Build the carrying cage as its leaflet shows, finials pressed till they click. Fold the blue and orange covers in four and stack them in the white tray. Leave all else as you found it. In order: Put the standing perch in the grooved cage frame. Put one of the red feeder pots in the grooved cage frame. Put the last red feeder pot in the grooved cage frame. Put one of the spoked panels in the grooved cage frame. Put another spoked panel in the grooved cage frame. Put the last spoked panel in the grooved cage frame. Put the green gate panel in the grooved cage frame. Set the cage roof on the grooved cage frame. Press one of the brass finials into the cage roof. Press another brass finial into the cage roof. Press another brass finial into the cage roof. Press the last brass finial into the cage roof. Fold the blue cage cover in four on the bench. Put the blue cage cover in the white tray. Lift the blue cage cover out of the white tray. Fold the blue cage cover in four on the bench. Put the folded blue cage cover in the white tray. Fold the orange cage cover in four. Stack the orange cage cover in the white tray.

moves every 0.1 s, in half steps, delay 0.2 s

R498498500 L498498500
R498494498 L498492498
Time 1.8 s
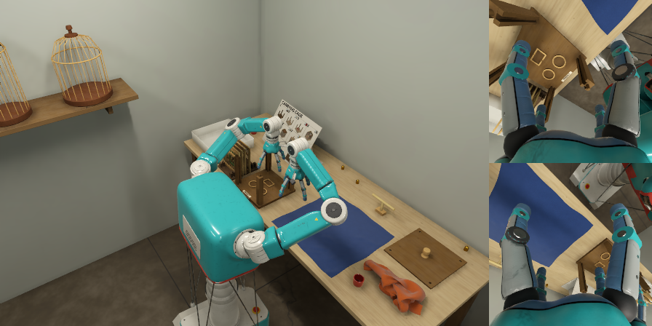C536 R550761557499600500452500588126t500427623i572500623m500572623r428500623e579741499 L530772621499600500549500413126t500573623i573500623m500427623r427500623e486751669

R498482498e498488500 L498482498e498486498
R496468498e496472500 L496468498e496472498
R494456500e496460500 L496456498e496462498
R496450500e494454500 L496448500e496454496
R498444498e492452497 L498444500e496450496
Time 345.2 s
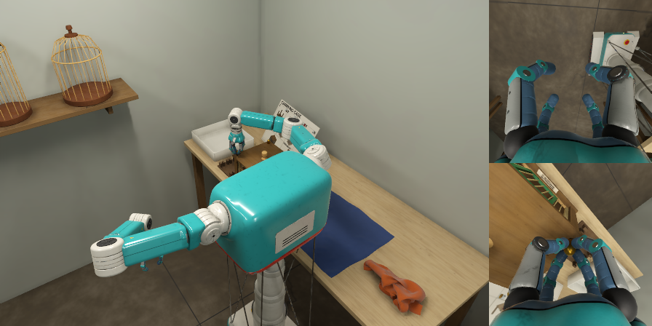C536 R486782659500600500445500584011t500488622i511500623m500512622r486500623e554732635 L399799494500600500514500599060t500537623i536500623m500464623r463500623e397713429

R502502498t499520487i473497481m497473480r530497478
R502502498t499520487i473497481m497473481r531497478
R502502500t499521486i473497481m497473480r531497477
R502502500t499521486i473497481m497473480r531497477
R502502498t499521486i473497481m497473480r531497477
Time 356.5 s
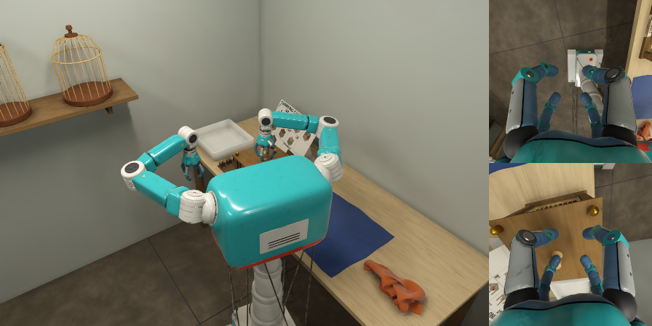C536 R526766627500600500410500544049t500469623i532500623m500531623r468500623e597723616 L440766597500600500544500590050t500532623i531500623m500469623r468500623e390724545

L500498498 B501482425
R502498500 L502498500 B502479421
B503477420
B504474419
B505471425
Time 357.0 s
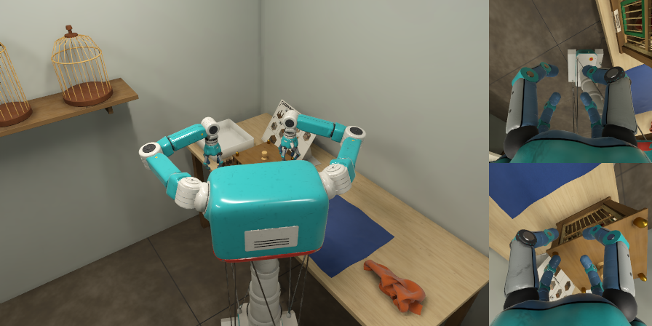C536 R557766619500600500427500568049t500469623i532500623m500531623r468500623e622723588 L466766616500600500569500573050t500532623i531500623m500469623r468500623e403724581

B505468432
B505465432
B504462434
B504459438
B504456440
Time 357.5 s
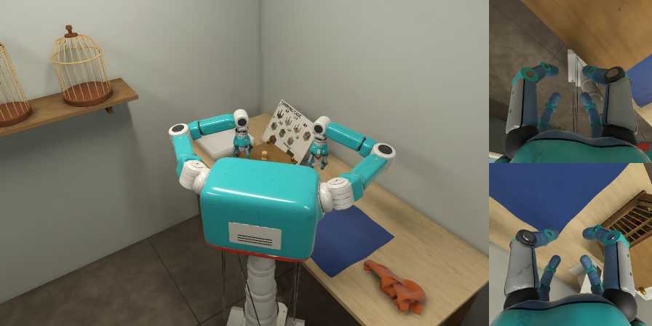C536 R588766603500600500453500588049t500469623i532500623m500531623r468500623e639723552 L501766629500600500589500546050t500532623i531500623m500469623r468500623e430724617

R500498500 L500498500 B503454441
B502451444
B502448447
B502445450
B501443455
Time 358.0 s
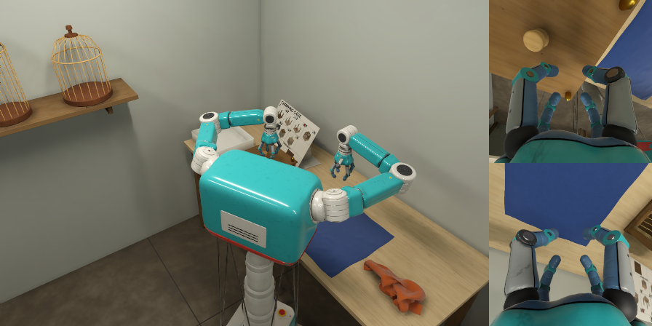C536 R610766582500600500481500598049t500469623i532500623m500531623r468500623e645723519 L535766632500600500598500519050t500532623i531500623m500469623r468500623e463724642

B501441458
B501438464
B500436469
B499434473
B499432479
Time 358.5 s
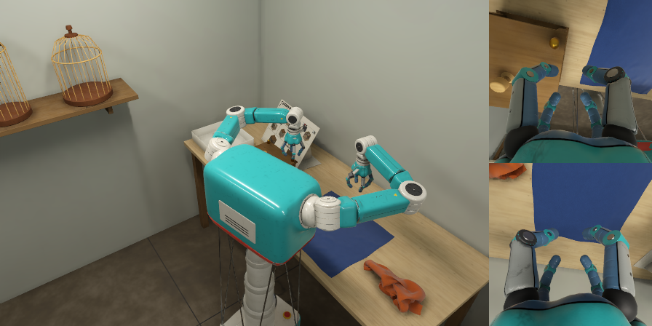C536 R623767563500600500503500600049t500469623i532500623m500531623r468500623e642723494 L561766629500600500600500496050t500532623i531500623m500469623r468500623e493724654

B498430486
L498498500500498500500 B498428492
B497427496
R498496498 B497426501
B496425506
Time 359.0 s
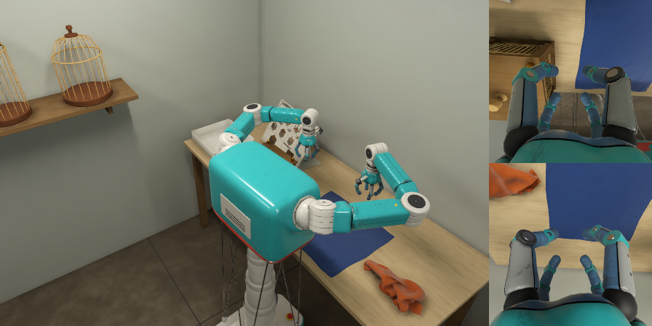C536 R629767552500600500515500599049t500469623i532500623m500531623r468500623e639723481 L574766625500600500599500485050t500532623i531500623m500469623r468500623e510724658

hold
hold
hold
hold
hold
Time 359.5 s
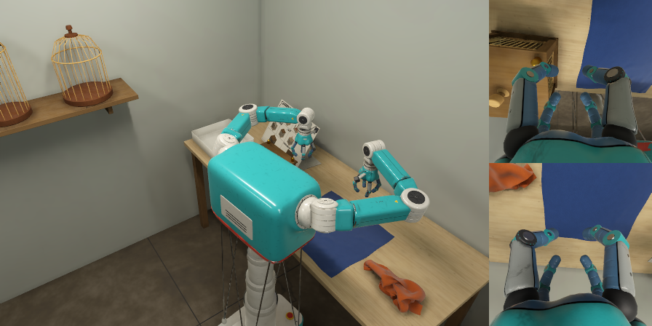C536 R627766556500600500512500599049t500469623i532500623m500531623r468500623e641723485 L570766627500600500599500489050t500532623i531500623m500468623r468500623e505724657

hold
hold
R490494501
hold
hold
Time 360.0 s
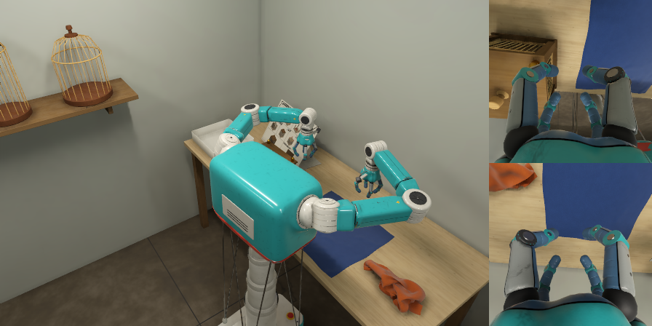C536 R626766558500600500509500600049t500469623i532500623m500531623r468500623e642723487 L568767628500600500600500491050t500532623i531500623m500468623r468500623e503724657

R505518488500502500500 L513514487500502500500 B500500506
R497536486 L507532478
R489552491 L496550476500502500500
R493562459500506500500 L513556451500506500500
R503570426502512500500 L539556426502512500500
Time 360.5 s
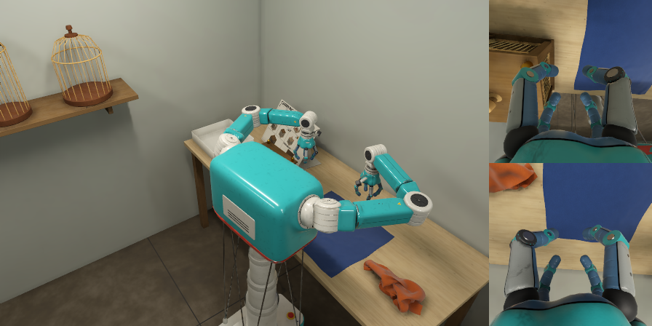C536 R627775555500600500510500599049t500469623i532500623m500531623r468500623e643727485 L570775623500600500599500489050t500532623i531500623m500468623r468500623e505728656

R506574430502512502500 L544566437502514500500
R503576450500510502500 L531576456500510500500
R499576458500508500500 L518580463498508500500
R498580462 L508582468
R500582468500504500500 L501586478
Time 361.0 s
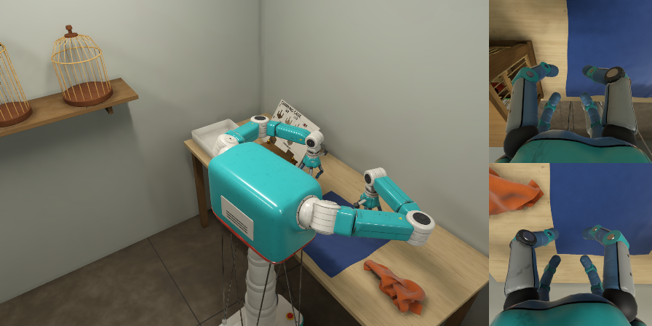C536 R627794540500600500520500598049t500469623i532500623m500531623r468500623e641736468 L578792609499600500598501480050t500532623i531500623m500468623r468500623e516739648

R499584478 L497590492
R499586484 L496590496
R499586484 L494588494
R499584484 L492586494
R499574488 L492578497
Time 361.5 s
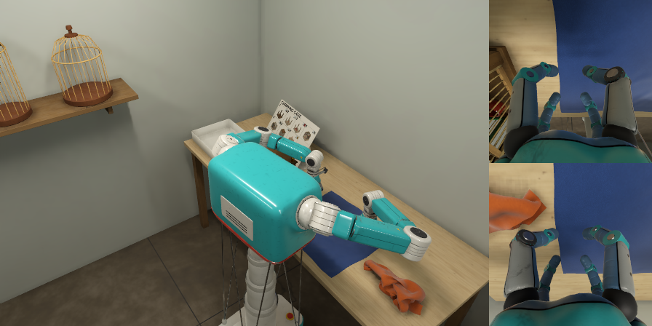C536 R627817534499600500522500598049t500469623i532500623m500531623r468500623e638748463 L579816606499600500598501479050t500532623i531500623m500468623r468500623e517751643

R499562492e490526501 L494566498
R499548492 L496548498
R501532492 L498532498
R498516496 L498516498
L498504498502500500500
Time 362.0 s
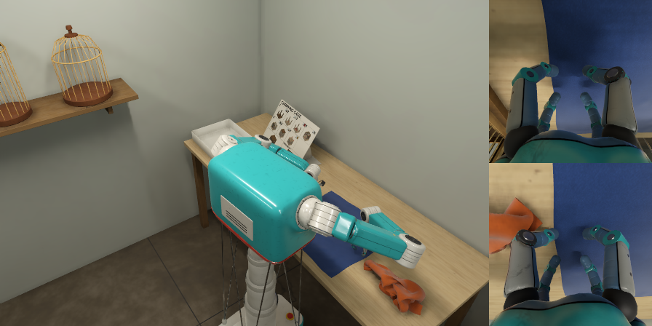C536 R627833531499600500522500598049t500469623i532500623m500531623r468500623e635755463 L578833605500600500598500479050t500532623i531500623m500468623r468500623e516759639

hold
hold
hold
hold
hold
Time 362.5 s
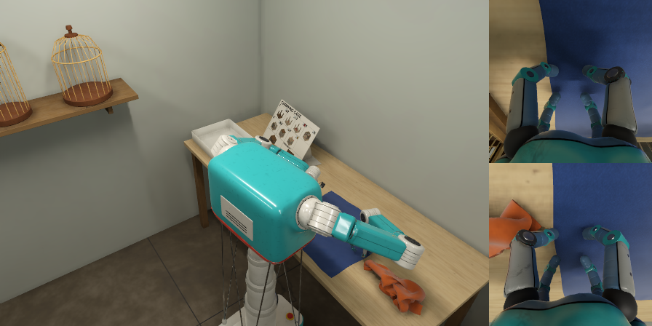C536 R627834531499600501522500598049t500469623i532500623m500531623r468500623e635755463 L577834605499600500598501479050t500532623i531500623m500468623r468500623e516760639

L500496500
hold
L500496500
hold
hold
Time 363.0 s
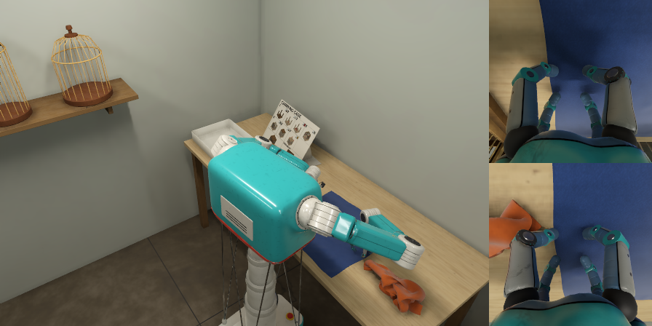C536 R627834531499600501522500598049t500469623i532500623m500531623r468500623e635755463 L578834605499600500598501479050t500532623i531500623m500468623r468500623e516760639

hold
Le510480507
Le523456509
L500496498e525446510
Le528444504
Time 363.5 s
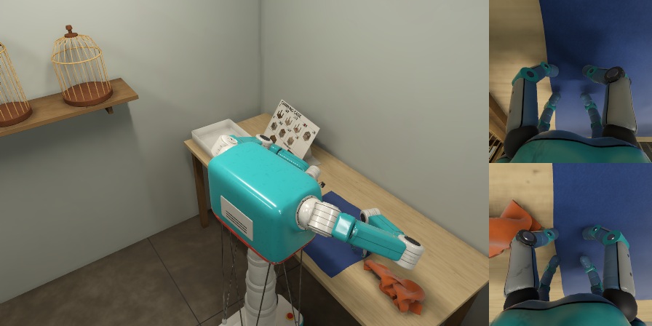C536 R627834531499600501522500598049t500469623i532500623m500531623r468500623e635755463 L578833605500600501598501479050t500532623i531500623m500468623r468500623e519755640

L498498498498500500500e530444500
Le532442496
L500496498e531450492
Le518470493
hold
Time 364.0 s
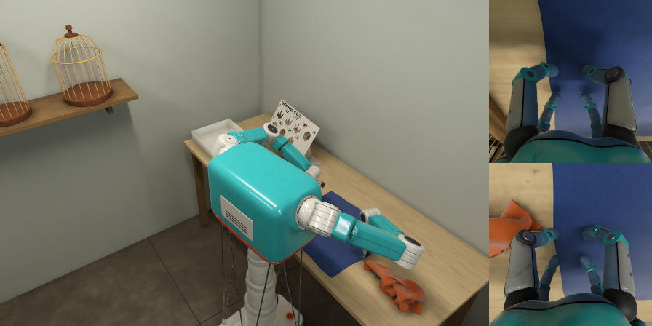C536 R627834531499600500522500598049t500469623i532500623m500531623r468500623e635755463 L578834605500600500598500479050t500532623i531500623m500468623r468500623e527741640

hold
L498498500
hold
hold
R498502500 L498504500
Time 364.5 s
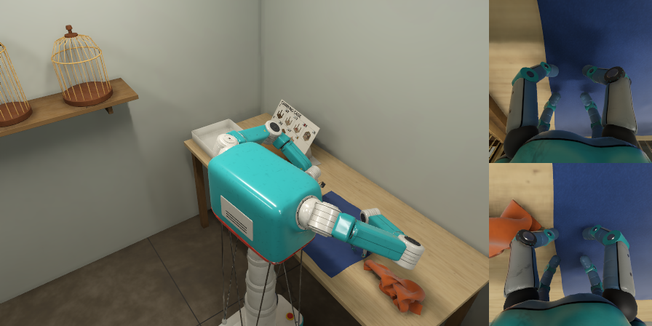C536 R627834531499600501522500598049t500469623i532500623m500531623r468500623e635755463 L578834605499600500598501479050t500532623i531500623m500468623r468500623e527739639

R500508500 L500508500
R500510498 L500510500
R500508498 L500510500
R498506500 L498508498
R498504500 L498506498
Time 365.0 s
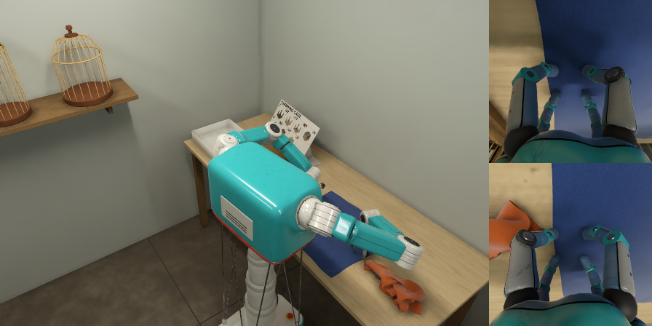C536 R627836531499600500522500598049t500469623i532500623m500531623r468500623e635756463 L578836605499600500598501479050t500531623i531500623m500468623r468500623e527741639

R500504500
R500504500
L498504498m500500501
Lt500501500
Rt500499500
